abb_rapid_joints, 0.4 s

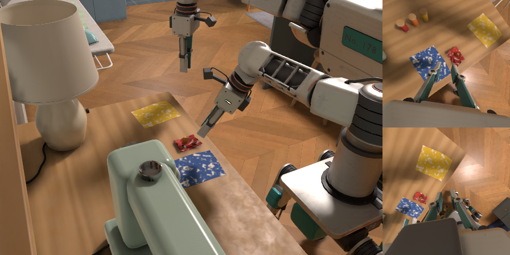R joints 117 68 -93 111 -123 123 -134, 509 -408 953, 0 0 -100, -71 -71 0, 24. L joints 107 0 -97 92 -127 76 -149, 560 -161 874, 33 -32 -89, -70 -71 0, 31. Torso joints 201. Camera 979 562 1483, -37 -72 -59, -90 44 3
T_ROB_R: MoveAbsJ [116.6,68.0,-93.0,110.9,-122.5,122.7,-134.1], vmax, fine, tool0;
T_ROB_R: g_MoveTo 23.6;
T_ROB_L: MoveAbsJ [106.5,0.1,-97.4,92.0,-127.1,76.0,-148.7], vmax, fine, tool0;
T_ROB_L: g_MoveTo 30.5;
Set_torso [200.6];

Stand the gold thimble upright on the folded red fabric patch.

T_ROB_R: MoveAbsJ [116.6,67.9,-93.0,110.9,-122.6,122.7,-134.1], vmax, fine, tool0;
T_ROB_L: MoveAbsJ [108.6,5.1,-96.8,98.2,-126.0,77.4,-148.5], vmax, fine, tool0;
